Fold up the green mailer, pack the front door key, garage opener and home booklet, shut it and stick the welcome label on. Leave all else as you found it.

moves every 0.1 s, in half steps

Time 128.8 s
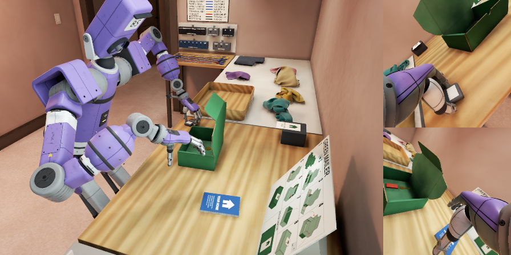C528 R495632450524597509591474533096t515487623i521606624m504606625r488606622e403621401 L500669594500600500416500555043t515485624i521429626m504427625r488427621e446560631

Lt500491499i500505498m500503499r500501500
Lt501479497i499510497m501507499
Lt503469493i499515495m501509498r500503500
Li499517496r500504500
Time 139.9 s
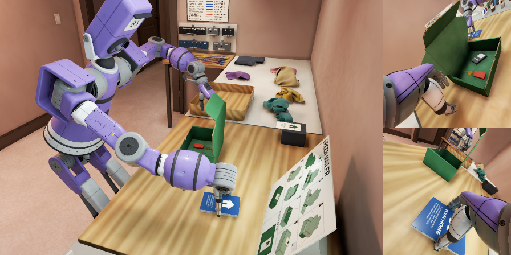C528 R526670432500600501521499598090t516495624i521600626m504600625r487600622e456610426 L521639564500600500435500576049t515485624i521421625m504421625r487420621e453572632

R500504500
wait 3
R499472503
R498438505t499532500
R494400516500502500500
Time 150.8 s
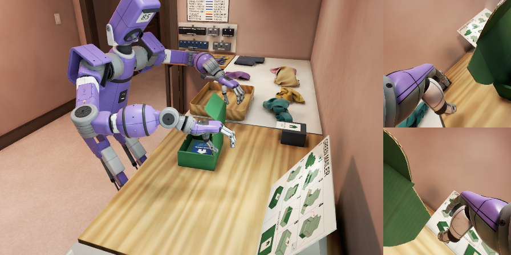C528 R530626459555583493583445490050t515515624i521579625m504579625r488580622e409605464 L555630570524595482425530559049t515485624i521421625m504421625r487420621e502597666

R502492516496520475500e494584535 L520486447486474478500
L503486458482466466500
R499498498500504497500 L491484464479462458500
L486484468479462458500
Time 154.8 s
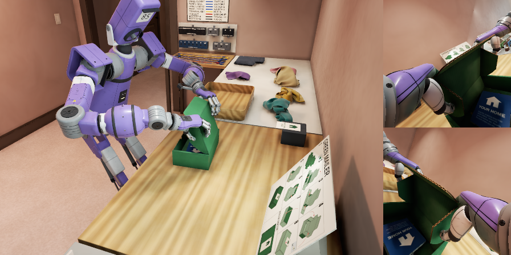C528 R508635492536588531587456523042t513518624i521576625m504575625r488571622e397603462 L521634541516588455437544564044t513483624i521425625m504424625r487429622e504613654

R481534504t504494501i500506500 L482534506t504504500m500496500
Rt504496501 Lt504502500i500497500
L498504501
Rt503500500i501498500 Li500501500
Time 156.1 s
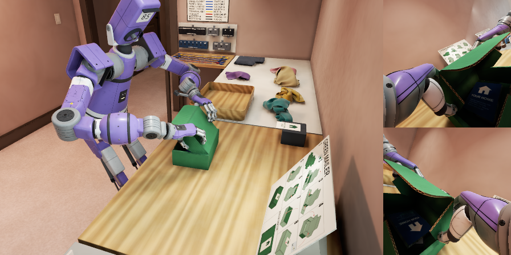C528 R503643492536588531587456523053t516513625i521582626m504580625r488580622e392606462 L517643544516588455437544564053t516487624i521418625m504421625r487420621e500616657

L500502500501500502500t500497500i500506500
Rt500504500i500493500 Lt500497500
Li500506500
Ri499493499 Lt501497500
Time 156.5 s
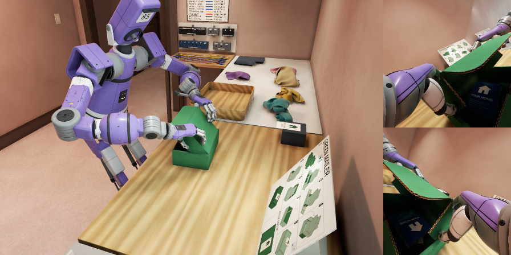C528 R503643492536588531587456523051t515514625i521580626m504580625r488580622e392606462 L517643544515588455437544564051t515486624i521420625m504421625r487420621e500616657

hold
Li499506500
R499480488500502503500t501496500i500501500m500505501r500506500 L504504499
R498442467495502506500t501489499i500508500m500511500r500511500 L509512498
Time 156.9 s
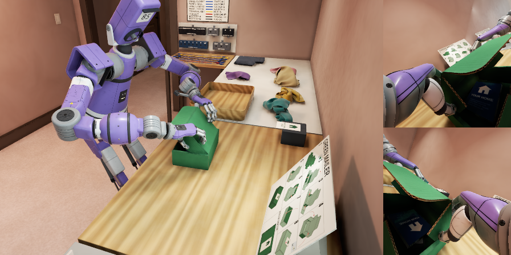C528 R503642491535588531587457523050t515515625i521577625m504581625r488581622e392605462 L517643544515588455437544564050t515486624i521421625m504421625r487420621e500616657

R496406468486506515500t501484499i500516500m500514500r500514500 L514516499
R493388488477510530500t500488500i500514500 L516520498500498500500
R494394515474514535500 L514520499i500503500
R496414538476514531500 L510516500t501498501
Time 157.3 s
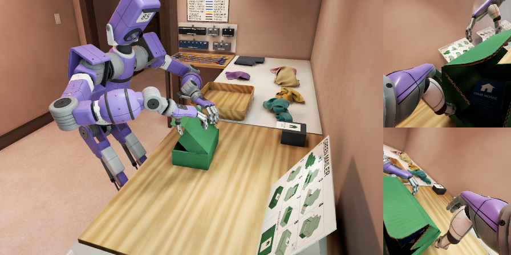C528 R501621488521596516595476522079t516500624i521593625m504594625r488594622e397593459 L520646544516588455436544563048t515485624i521422626m504421625r487420621e499617657

R498446564481510522500e557458500 L506514498
R500478593487506512500e555474504 L505514496
R502502609492502506500 L504514499t501500500i500502499
R504510619495502504500
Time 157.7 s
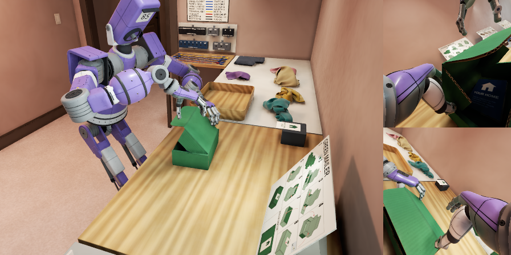C528 R500615505511599505598488519080t515499625i521594625m504594625r488595622e409587460 L521647544516588455436544563048t516484625i521422625m504421625r487420621e499617657

R504512619497502502500 Lt500501500
R503510618497502502500 Lt499501500i501502500
R502508593497500502500 Lt499502500
R503504548 Lt498502500
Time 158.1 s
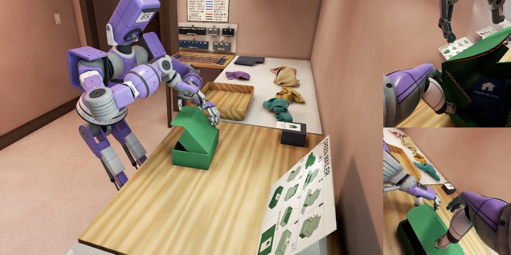C528 R501617529509600501598491518080t515499625i521594625m504594625r488595622e427588466 L521647544516588455436544563048t517484624i522421625m504421625r487420621e499617657

hold
R500502497501500502500 Lt497503500
hold
hold
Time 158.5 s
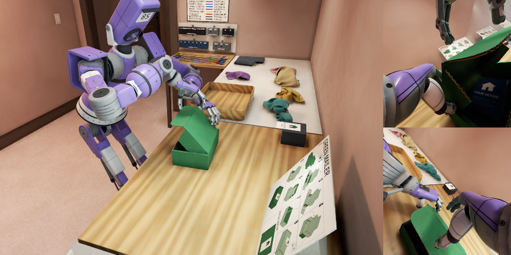C528 R500617530509600501598491518080t515499625i521594625m504594625r488595622e427588466 L521647544516588455436544563048t516484624i522421625m504421625r487420621e499617657

Lt497503500i499502500
R502500499 Lt497504501i499502501
R503500498
Lt497504501
hold
Lt496505500
hold
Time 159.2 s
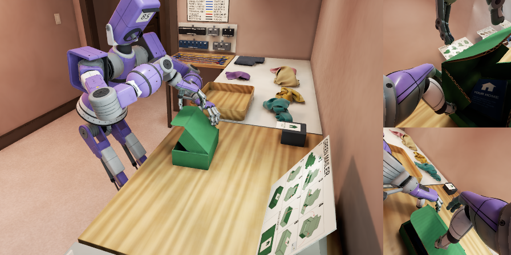C528 R501617529509600502598491518080t515499625i521594625m504594625r488595622e427588466 L521647544516588455436544563049t516484625i521421626m504421625r487420621e499617657

R502504499
R501522502 Lt496505500i501502499
R498544504500500497500e492518499 Lt496506500
R489558506501500494500
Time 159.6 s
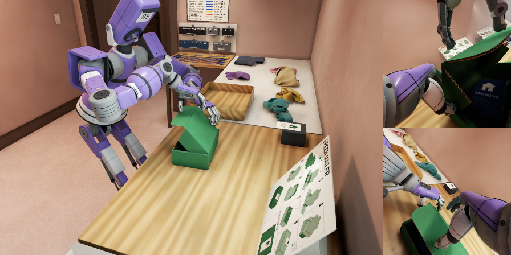C528 R501621530509600502598491518080t515499625i521594625m504594625r488595622e426590466 L521647544516588455436544563049t515485624i521421625m504421625r487420621e499617657

R484564505501500492500
R487570502503500490500
R493572500502500489500 Li499500500
R505556496501500492500 Lt497507500i500499500
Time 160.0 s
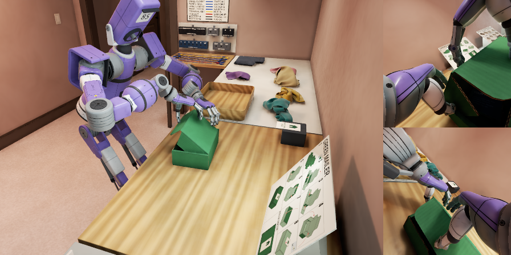C528 R498635531516599503597484518081t515499624i521594625m504594625r488595622e420600466 L521647544515588455436544563048t515484624i521423625m504421625r487420621e499617657

R518536494t499500500 Li500498500
R525528494t499501500
R525530494t499502500 Lt497508500
R518532494t499504500 Lt497508501
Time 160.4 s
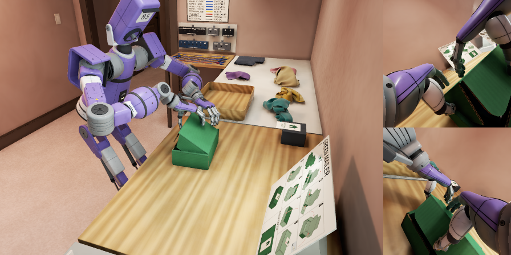C528 R501641530517599503597483518084t516496624i521594625m504594625r488595622e420603467 L521647544515588455436544563049t515484624i521421625m504421625r487420621e499617657

R509532496t498505501
R503532498501500502500t498507501
R497532500499500506500t498504501i500502500m500503500r500503500e501504502 Lt498509500
R491528502496500518500t498504501i501503500m500504500r500504500
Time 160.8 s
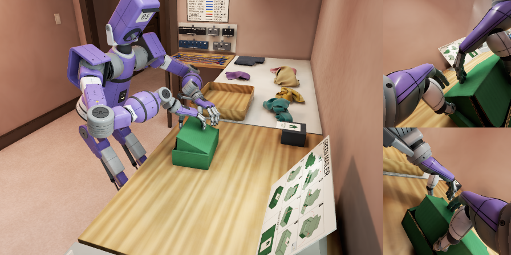C528 R502646530517599503597483518086t516495624i520596625m504596625r488595622e420606467 L521647544516588455436544563049t514484625i521421625m504421625r487420621e499617657

R485522504494500529500t497504501 L504512499t498510500
R480518507495500534500t498502501i501502501m500502501 L505498504
R477518510494500532500t500499501 L504484509t498510500
R483516508494500529500t501497500i500499501 L504470512
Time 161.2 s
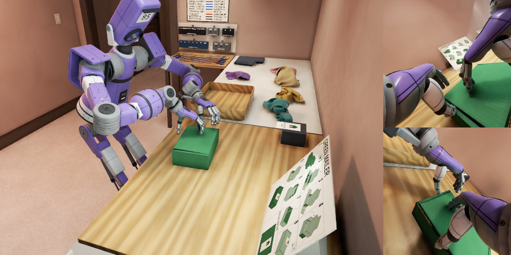C528 R497650531497600500598503518089t514498625i521600626m504602625r488599622e425603469 L522646544516588456436543563056t513492625i521421625m504421625r487420621e500616657

R491506504496500521500m500496500 L502460513t501498500
R493472500499500506500m501494501 L502460513t502493500
R494440499501500492500m502492501 L503464510
R500442497502500489500 L500478507t501495500
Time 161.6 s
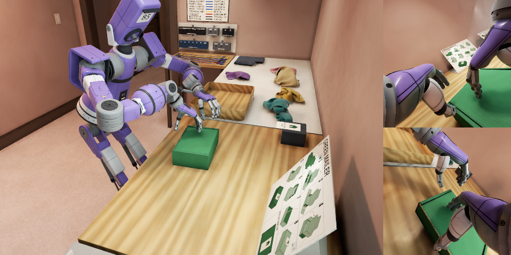C528 R496644531493600498598507517088t514496625i521599626m504598626r488599622e427600469 L522638547516588455436544563053t514488625i521421625m504421625r487420621e501612660

R500476500m500500499
Rm500501500
hold
R501500492500496500500t500501499i500499499m500496500r500498500 L508498501500498500500t500497500i500502500m500503500r500503500
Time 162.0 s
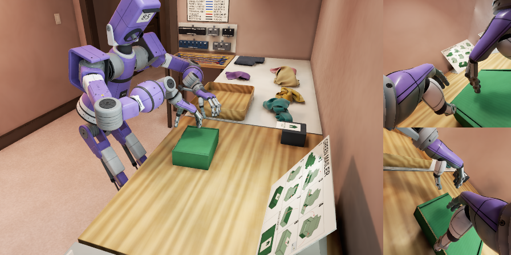C528 R496641531495600499598505517088t515496625i521599626m504598625r488599622e427599468 L522637548516588455436544563050t515486625i521421625m504421625r487420621e501611660

R504500455500484500500t500507500i500493500m500490500r500492500 L549494506503490498500t500492500i500508500m500508500r500508500e509486496
R505502414500472500500t500511500i500490500m500488500r500489500 L594490512505482496500t500488500i500512500m500512500r500512500e514482492
R507502390501464502500t500512500i500489500m500488500r500489500 L617488512506478495500t500488500i500511500m500511500r500511500e518486484
R508504387501462502500t500511500i500490500m500490500r500489500 L622488513507476492500t500496499i500501500m500501500r500505500e519492478
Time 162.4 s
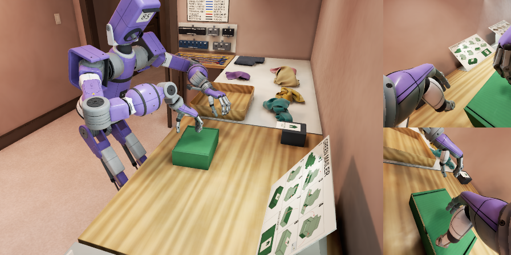C528 R497642516494600498594506534068t515505625i521589626m504586625r488588622e417595463 L539635550522589460431544557029t515476625i521431625m504431625r487431622e503608659

R509502388500462500500t500509500i500490500m500495500r500495500 L621486514507476492500t501487497i499506499m500503499r500503500
R508502387498462501500t500503500i500496500m500496500r500495500 L622486516507474492500t500498500i500502500m500502500
R508504387498462501500t500503500i500496500r500497500 L624488515505474494500t501492498i500506499m500504499
R506504395498464501500 L624488515505474494500t500504502i500499501m500501501
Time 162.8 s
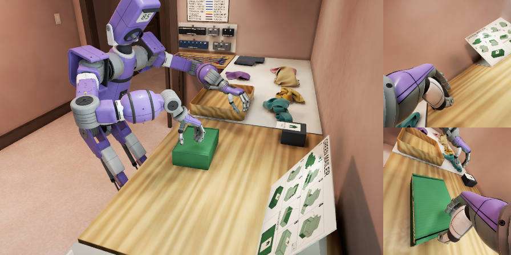C528 R498642493494600497581507558053t515513625i521581626m504580625r488581622e411593461 L564633553533589469423545546019t515469624i521435625m504434625r487434622e507608652

R504502435500478500500t501511499i500494499m500496499 L622488516507476492500t500496499i500502500m500501500
Rt500501500i500499500m499500500 L621488514507476492500t501489497i500506499m500503499e525492446
R500502500497498500500m500501500 L621488514507476492500t500503500i500500501m500501500
L612488513507476492500i500498500m500499500
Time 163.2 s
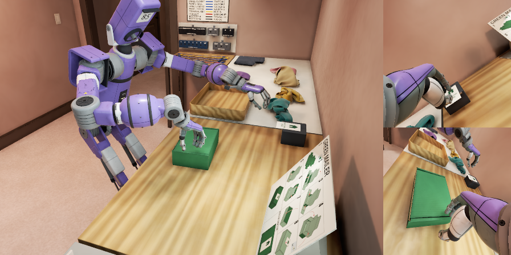C528 R499642485495600496575507566047t515517624i521578626m504578625r488580622e412594462 L590630557541589479418546535009t516462622i521439625m504436624r487434622e513606641

Ri500501500 L572492509i500496501m500498501
R500500500 L527496502503494498500
L503500500
hold
